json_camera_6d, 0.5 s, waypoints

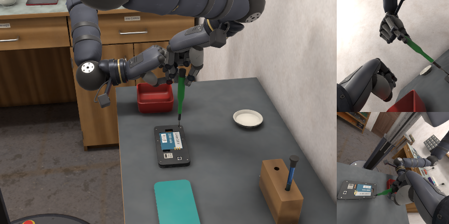R 33 -71 952, -3 76 65, -93 -26 27, 1, tips 16 38 124, 17 62 125, 7 45 62, -10 43 56, -22 42 51. L 34 -86 1080, 86 32 40, -50 67 54, 0, tips 21 -44 81, 17 -48 124, 6 -44 74, -10 -40 66, -23 -38 60. Base. Camera 1489, -1 -83 -56
{"right": {"position": [0.033, -0.071, 0.952], "rotation": [-0.372, 0.592, -0.715, -0.928, -0.261, 0.267], "gripper": 0.001, "thumb": [0.016, 0.038, 0.124], "index": [0.017, 0.062, 0.125], "middle": [0.007, 0.045, 0.062], "ring": [-0.010, 0.043, 0.056], "little": [-0.022, 0.042, 0.051]}, "left": {"position": [0.034, -0.086, 1.080], "rotation": [0.099, 0.670, -0.735, -0.505, 0.671, 0.543], "gripper": 0.000, "thumb": [0.021, -0.044, 0.081], "index": [0.017, -0.048, 0.124], "middle": [0.006, -0.044, 0.074], "ring": [-0.010, -0.040, 0.066], "little": [-0.023, -0.038, 0.060]}, "base": [0.000, 0.000, 0.000]}

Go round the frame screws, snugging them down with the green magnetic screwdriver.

{"right": {"position": [0.031, -0.071, 0.951], "rotation": [-0.367, 0.619, -0.695, -0.930, -0.229, 0.287], "gripper": 0.000, "thumb": [0.019, 0.060, 0.115], "index": [0.019, 0.042, 0.117], "middle": [0.007, 0.045, 0.062], "ring": [-0.011, 0.042, 0.056], "little": [-0.022, 0.042, 0.051]}, "left": {"position": [0.034, -0.086, 1.080], "rotation": [0.099, 0.670, -0.735, -0.505, 0.671, 0.543], "gripper": 0.000, "thumb": [0.021, -0.044, 0.081], "index": [0.017, -0.048, 0.125], "middle": [0.006, -0.044, 0.075], "ring": [-0.010, -0.040, 0.066], "little": [-0.023, -0.038, 0.060]}, "base": [0.000, 0.000, 0.000]}
